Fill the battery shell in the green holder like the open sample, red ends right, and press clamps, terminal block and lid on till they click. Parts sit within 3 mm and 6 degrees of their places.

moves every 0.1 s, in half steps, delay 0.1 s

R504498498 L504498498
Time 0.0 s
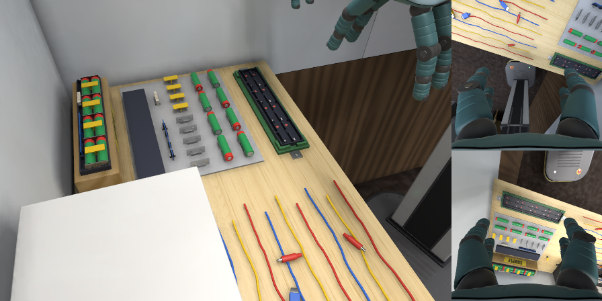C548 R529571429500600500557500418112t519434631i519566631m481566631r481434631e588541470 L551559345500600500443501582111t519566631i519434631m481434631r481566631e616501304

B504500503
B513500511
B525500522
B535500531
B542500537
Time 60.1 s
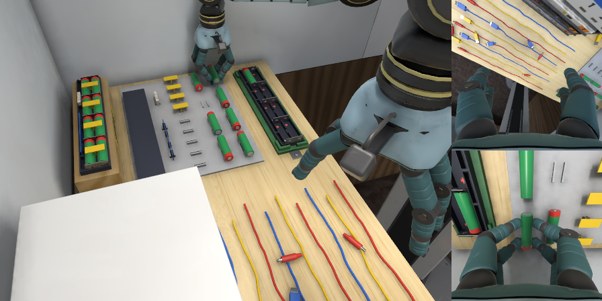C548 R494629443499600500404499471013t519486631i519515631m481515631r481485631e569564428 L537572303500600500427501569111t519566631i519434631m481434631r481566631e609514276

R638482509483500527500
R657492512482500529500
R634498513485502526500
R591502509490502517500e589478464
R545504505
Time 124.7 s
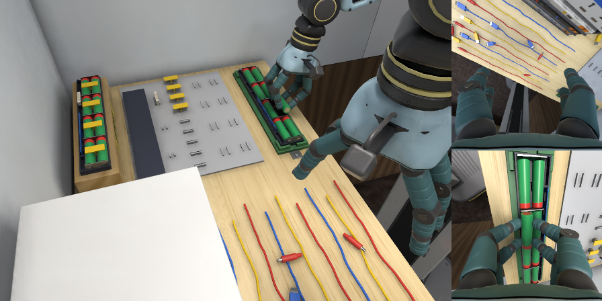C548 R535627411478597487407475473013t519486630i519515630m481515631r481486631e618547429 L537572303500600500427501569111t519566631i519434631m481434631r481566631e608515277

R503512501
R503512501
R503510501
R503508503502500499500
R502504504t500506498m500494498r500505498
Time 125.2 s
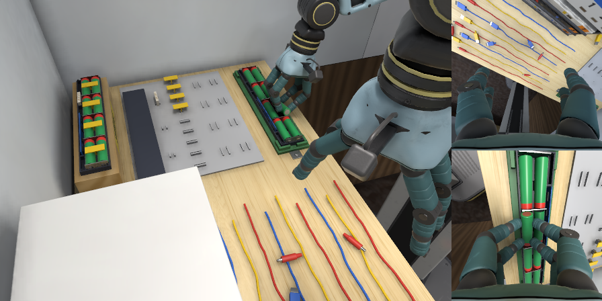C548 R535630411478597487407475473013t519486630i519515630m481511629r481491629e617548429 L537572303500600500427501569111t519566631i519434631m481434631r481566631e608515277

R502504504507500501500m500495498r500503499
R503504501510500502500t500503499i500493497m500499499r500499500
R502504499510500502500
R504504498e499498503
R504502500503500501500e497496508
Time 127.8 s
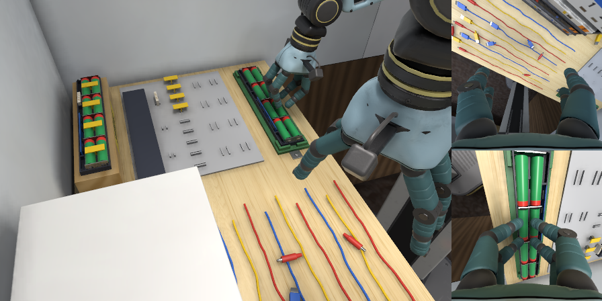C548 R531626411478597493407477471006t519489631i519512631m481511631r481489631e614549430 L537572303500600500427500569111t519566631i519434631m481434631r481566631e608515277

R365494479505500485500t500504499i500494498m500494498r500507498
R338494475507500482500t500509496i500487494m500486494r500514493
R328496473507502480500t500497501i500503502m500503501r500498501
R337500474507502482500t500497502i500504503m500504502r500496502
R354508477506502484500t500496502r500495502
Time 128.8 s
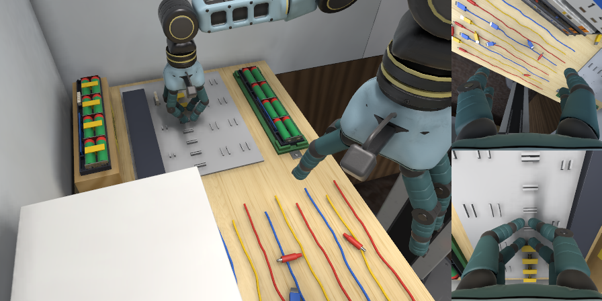C548 R478631403500600500404500471004t519490631i519510631m481510631r481490631e552563420 L537572303500600500427501569111t519566631i519434631m481434631r481566631e609515276

R499522498
R502518499
R504510498
R506504493
R509500485
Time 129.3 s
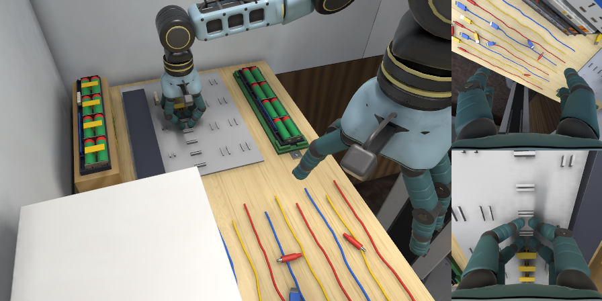C548 R478634402500600500404500471004t519490631i519510631m481510631r481490631e551563419 L537572303500600500427501569111t519566631i519434631m481434631r481566631e609515276

R508500479
R511500476
R511500476
R510500476
R508500479i500500499
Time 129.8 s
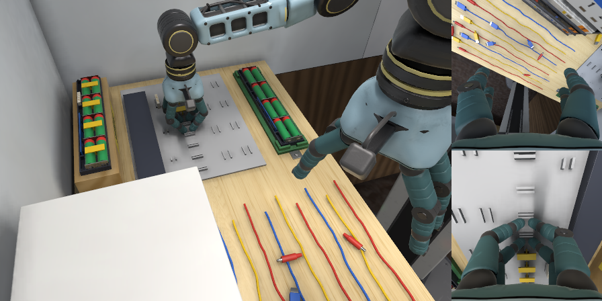C548 R479634398499600500404500471004t518490631i519510631m481510631r481490631e552564417 L537572303500600500427501569111t519566631i519434631m481434631r481566631e609515276

R508500483
R508500488
Ri500501500
Rt500501501
R505498496
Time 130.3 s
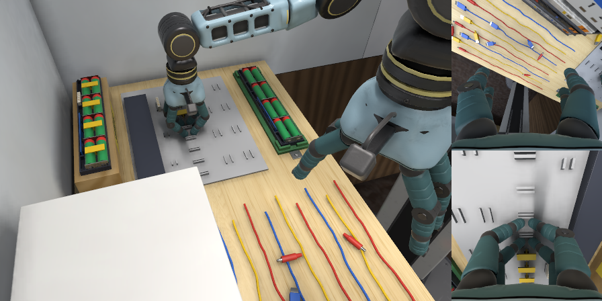C548 R480634396499600500404499471004t518490631i519510631m481510631r481490631e553564417 L537572303500600500427501569111t519566631i519434631m481434631r481566631e609515276

hold
R504500498
Ri500500501
Rt501499500
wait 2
R501496502
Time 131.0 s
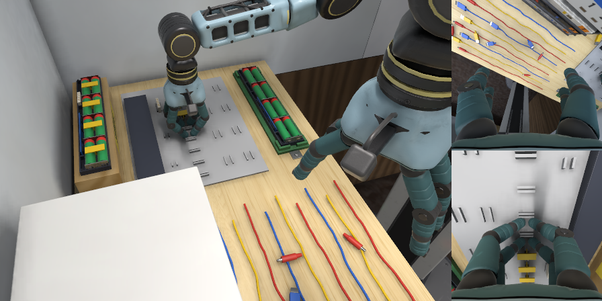C548 R480634395500600500404500471003t519491631i519510631m481510631r481490631e553564416 L537572303500600500427501569111t519566631i519434631m481434631r481566631e609515276

R502492504t500499500
R502486504
R502482504t499494500i500505500m500505500r500495501
R503474501t499491500i500509500m500509500r500491501
R503470503500494500500r500492500
R503466507500470500500
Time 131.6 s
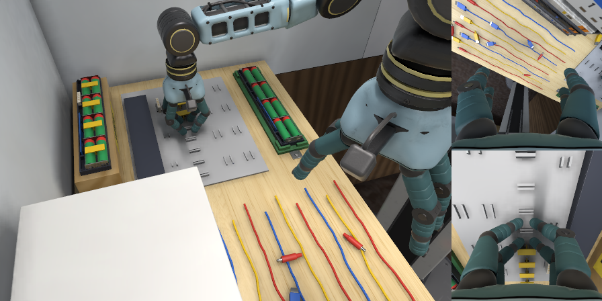C548 R480631396500600500404500471015t518484631i519515632m481515631r481485632e553564418 L537572303500600500427501569111t519566631i519434631m481434631r481566631e609515276

R503466516500442500500
R504472531500408500500
R506480539500386500500
R508492544500372500500
R507500543500368500500
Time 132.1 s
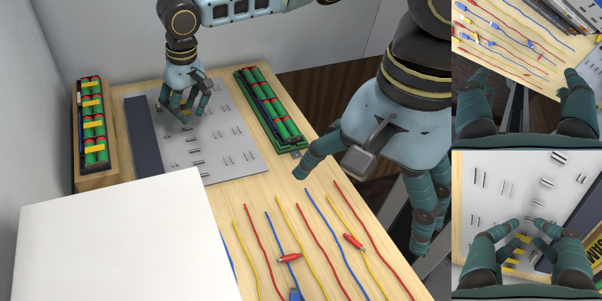C548 R480625401499600500436500423022t518481631i519519632m481519631r481481631e552559430 L537572303500600500427501569111t519566631i519434631m481434631r481566631e609515276

R507506536500374500500
R506510530500386500500
R504510520500408500500e486478523
R504508514500432500500
R502504506500462500500
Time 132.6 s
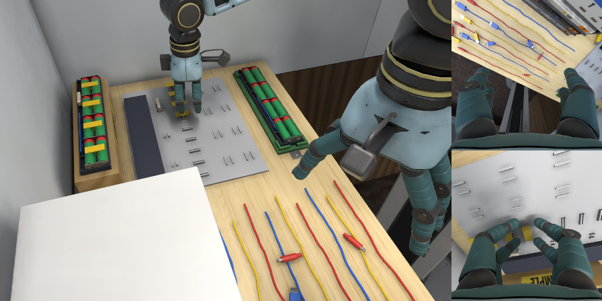C548 R481627408500600500512500401022t518481631i519519632m481519631r481481631e549552438 L537572303500600500427501569111t519566631i519434631m481434631r481566631e609515276

R503502503
R503500501500496500500
hold
hold
R502498499
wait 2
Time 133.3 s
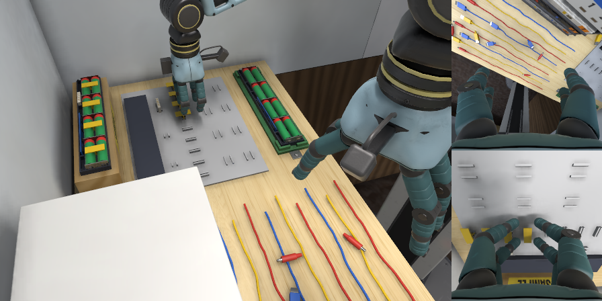C548 R481628409500600499529500404022t518481631i519519632m481519631r481481631e549552439 L537572303500600500427501569111t519566631i519434631m481434631r481566631e609515276

R504508498
R503516497
R503522497
R504520498
R502516499
Rt500504500i500496500m500496500r500504500
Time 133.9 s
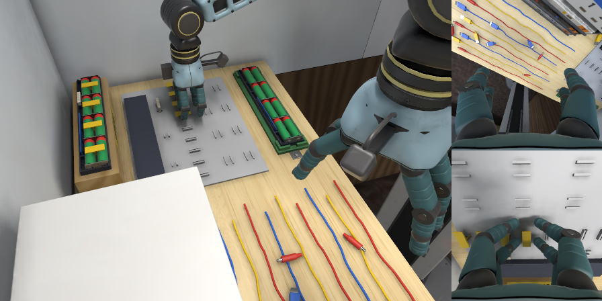C548 R481632408500600499529499404022t518481631i519519632m481519631r481481631e548553437 L537572303500600500427501569111t519566631i519434631m481434631r481566631e609515276

Rt500503499i500495498m500496499r500503499
R504500500t500504500i500496500m500496500r500503500
Rt500503499i500496499m500496499r500503499
Rt500501500i500499500m500499500r500501500
R502492499
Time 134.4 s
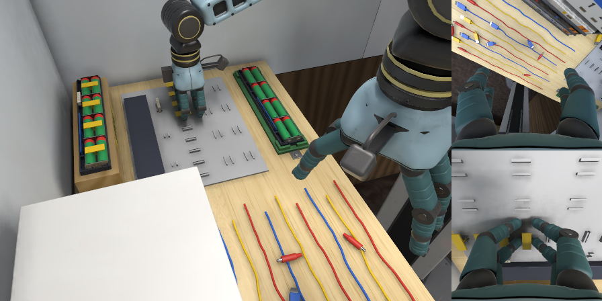C548 R481633408500600499529500404013t518485631i519514631m481515631r481484631e548553437 L537572303500600500427501569111t519566631i519434631m481434631r481566631e609515276

R502486499
R503474501r500501500
R506466500r500501500
R523462497r500501501
R548464490m500499500r500502501
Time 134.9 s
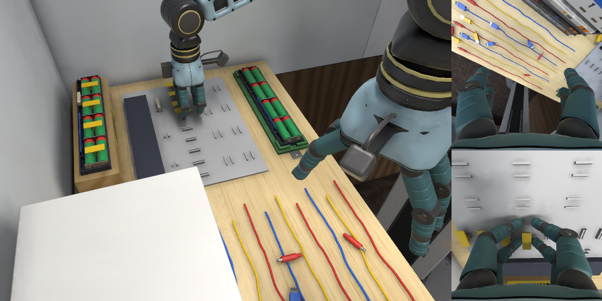C548 R481629408500600499529500404013t518485631i519514631m481515631r481484631e549552439 L537572303500600500427501569111t519566631i519434631m481434631r481566631e609515276

R584470482
R615480475
R641488469e595500534
R657494466e603498528
R659498465m500498500r500501499
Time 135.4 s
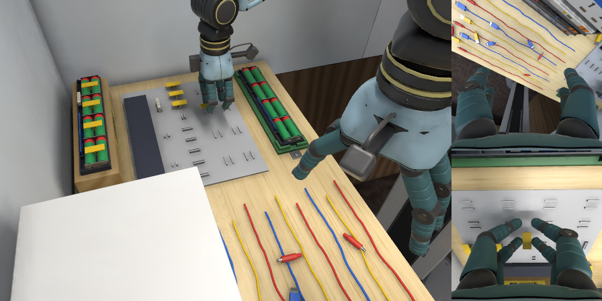C548 R503624403499600500529500404013t518485631i519515631m481516631r481485632e567551447 L537572303501600500427501569111t519566631i519434631m481434631r481566631e609515276

R653500466
R638502467
R621504473
R595506477r500502499
R572508485
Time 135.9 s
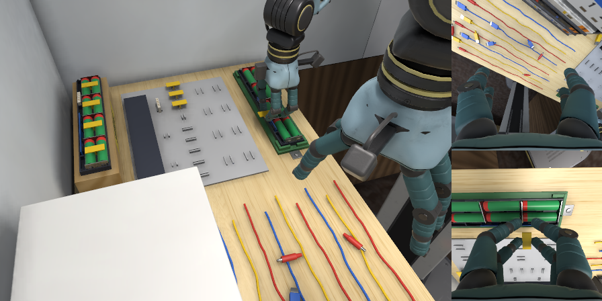C548 R533624396499600500529500404013t518485631i519515631m481515632r481485631e584547450 L537572303501600500427501569111t519566631i519434631m481434631r481566631e608515276

R545508489
R528506495
R514504496m500498499
R506504500
hold
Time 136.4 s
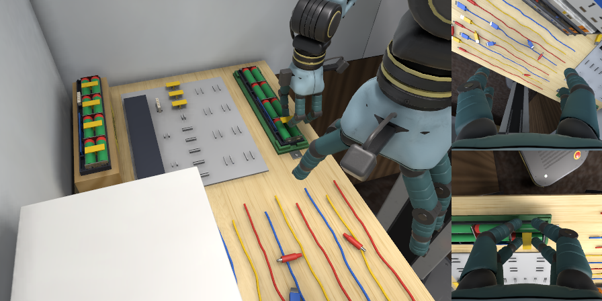C548 R541625394500600500529500404013t518485631i519515631m481515632r481485631e588546450 L537572303500600500427501569111t519566631i519434631m481434631r481566631e608515277

R503500501m500498499
hold
hold
hold
R500502500
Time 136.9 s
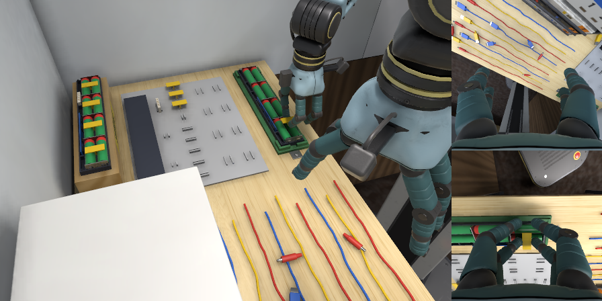C548 R541626394500600499529499404013t518485631i519515631m481515631r481485631e588546450 L537572303500600500427501569111t519566631i519434631m481434631r481566631e608515276

R499506498
R500510500
R502514499
R502514499
R502512499
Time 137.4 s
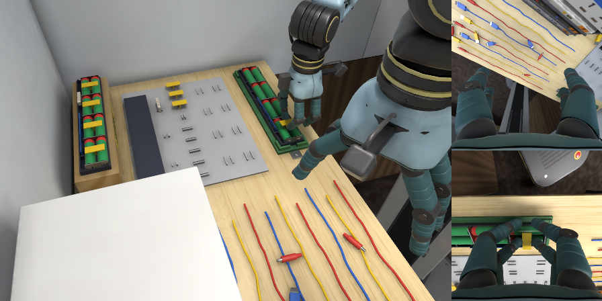C548 R541628394500600499529499404013t518485631i519515631m481515631r481485631e587547450 L537572303500600500427501569111t519566631i519434631m481434631r481566631e608515276

R503508501
R503504501t500496500i500505500m500502500r500497499
Rm500503500r500496499
Rr500495499
Rm500504500
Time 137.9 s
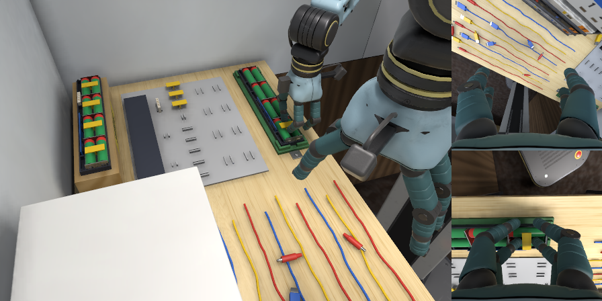C548 R540630394500600499529499404021t518482631i519519631m481516631r481483630e587548449 L537572303500600500427501569111t519566631i519434631m481434631r481566631e608515276

Rr500497500
R502492499m500503500r500497501
R502484499r500499501e504498498
R503484501r500500501e504498500
R503488501m500499500e504500498
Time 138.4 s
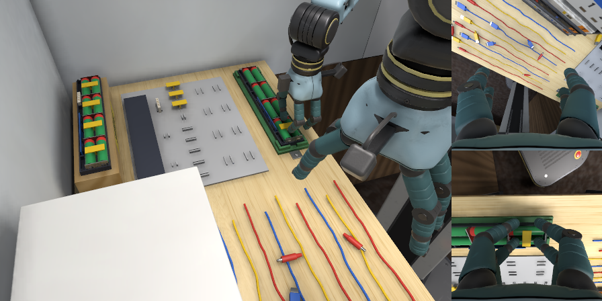C548 R540628394500600499529499404022t518481631i519519631m481520631r481479631e588547449 L537572303500600500427501569111t519566631i519434631m481434631r481566631e608515276

Rm500499500r500501500
Rr500501500
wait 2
R503490501
R501480502
R482482508
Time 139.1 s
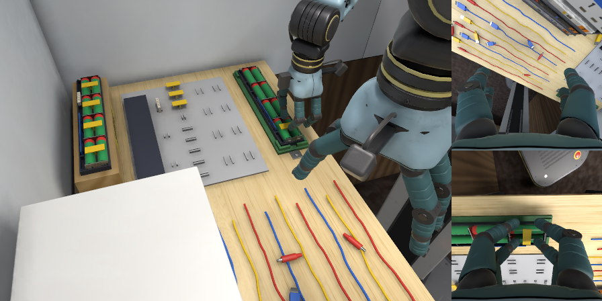C548 R540626394500600499529499404022t518481631i519519631m481519631r481481631e588547450 L537572303500600500427501569111t519566631i519434631m481434631r481566631e608515276

R457490516
R417496531
R384500545
R356498555e414512493
R343498560e405512486
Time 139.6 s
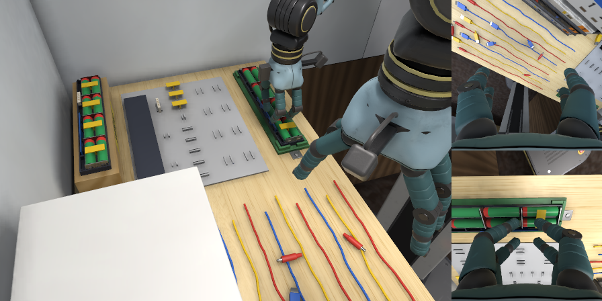C548 R528625399500600499529499404022t518481631i519519631m481519631r481481631e580548451 L537572303500600500427501569111t519566631i519434631m481434631r481566631e608515276

R342496558e401508481
R348496558e398504476
R363498551
R382502545
R407508537
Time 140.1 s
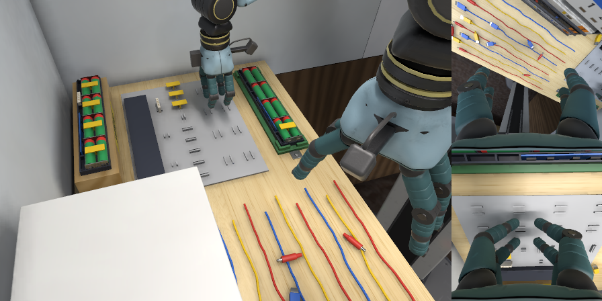C548 R491625413501600499529499404022t518481631i519519631m481519631r481481631e555549445 L537572303500600500427501569111t519566631i519434631m481434631r481566631e609515276

R431510527
R458510518
R481508510
R493506505
hold
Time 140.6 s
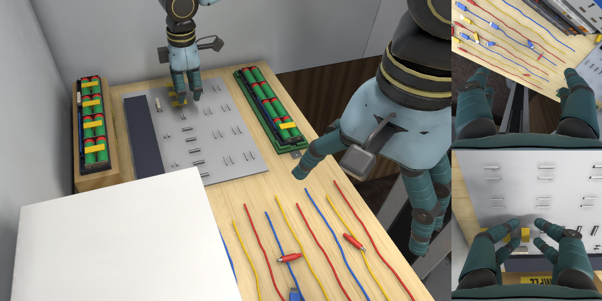C548 R478627418500600499529499404022t518481631i519519631m481519631r481481631e548549441 L537572303500600500427501569111t519566631i519434631m481434631r481566631e609515276

hold
hold
hold
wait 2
R504508500
R504518500
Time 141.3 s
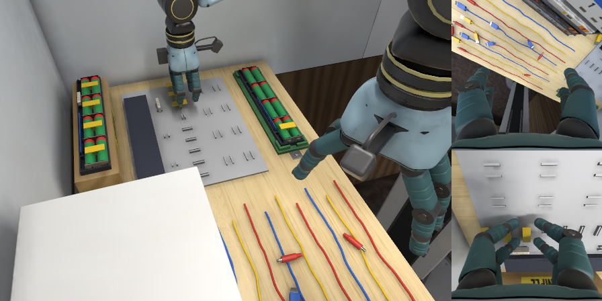C548 R478628418500600499529500404022t518481631i519519631m481519631r481481631e547549441 L537572303500600500427501569111t519566631i519434631m481434631r481566631e609515276

R504524500
R504522498
R502516499
Rt500504500i500496500m500496500r500504500
R503502501
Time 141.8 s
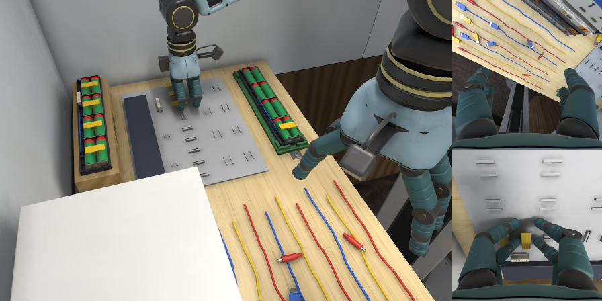C548 R478633418500600499529499404021t518482631i519519631m481519631r481481631e547550439 L537572303500600500427501569111t519566631i519434631m481434631r481566631e609515276

Rt500501500i500498500m500498500r500502500
Rt500502499i500497499m500497499r500503499
Rt500501500
R503492501t500502499i500497499m500497499r500503499
R503484501t500501500
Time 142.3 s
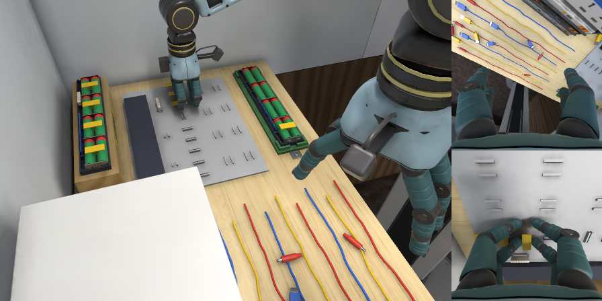C548 R478633418500600499529499404013t518485631i519515630m481515630r481485630e547550439 L537572303500600500427501569111t519566631i519434631m481434631r481566631e609515276

R503474501i500499500
R506466500
R529464496
R558464493
R604472489
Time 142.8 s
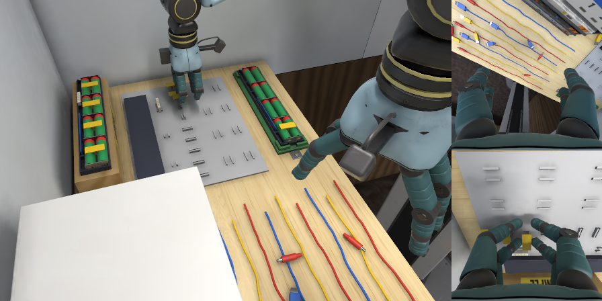C548 R482626417500600500529500404011t518486630i519514630m481515630r481485630e551548444 L537572303501600500427501569111t519566631i519434631m481434631r481566631e609515276

R639480485e606494546
R667488484
R675494482
R667500484
R652504484
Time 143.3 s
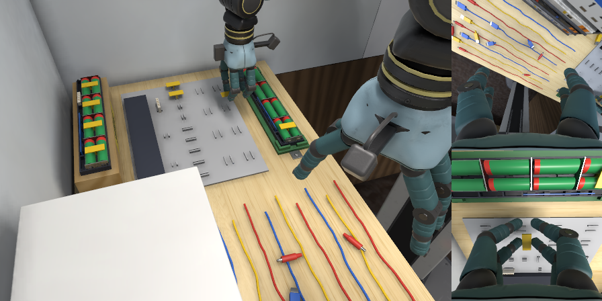C548 R515624414499600500529500404011t518486630i519514630m481515630r481485630e577545453 L537572303501600500427501569111t519566631i519434631m481434631r481566631e609515276

R625506486
R596508490
R562508493
R537506495
R519504499
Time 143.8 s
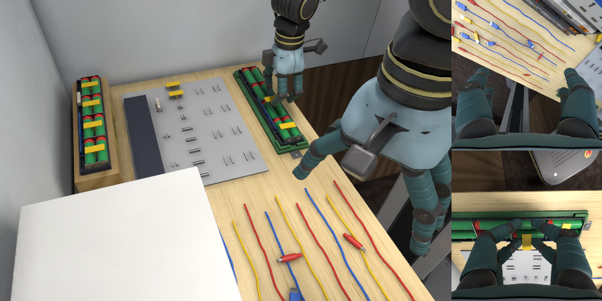C548 R535625411500600500529500404011t518486630i519514630m481515630r481485630e591540454 L537572303500600500427501569111t519566631i519434631m481434631r481566631e608515277

hold
R504502500
hold
hold
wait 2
R503502501
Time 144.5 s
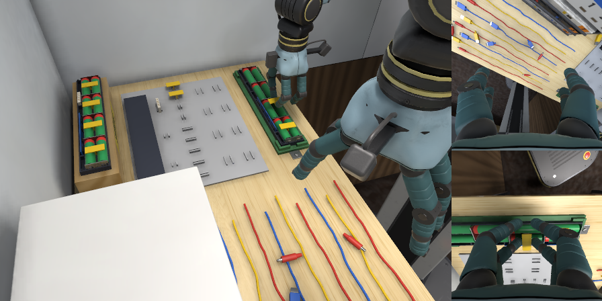C548 R536626411500600499529499404011t518486630i519514630m481515630r481485630e591540454 L537572303500600500427501569111t519566631i519434631m481434631r481566631e609515276

R503506501
R503510501
R502514499
R502514499
R502512499
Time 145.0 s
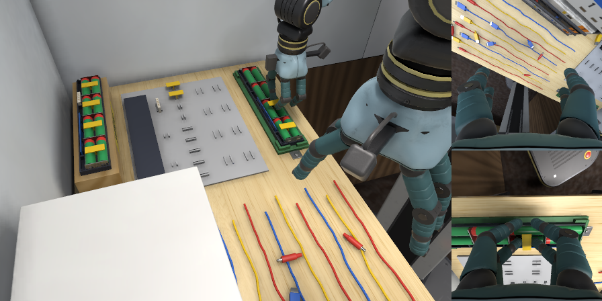C548 R536628411500600499529499404011t518486630i519514630m481515630r481485630e591541454 L537572303500600500427501569111t519566631i519434631m481434631r481566631e609515276

R502508499
hold
Rt500499500i500501500m500499500r500501500
Rt500497501i500503501m500502501r500498501
Rt500495501i500505501m500504501r500496501
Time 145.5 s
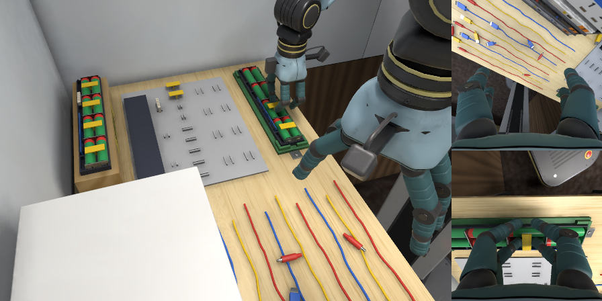C548 R536629411500600499529499404013t518485631i519514630m481515630r481485630e591541453 L537572303500600500427501569111t519566631i519434631m481434631r481566631e608515276

hold
Rm500505501r500496501
Rr500496500
R503492501m500504500
R503486501m500504500r500496500e506498500
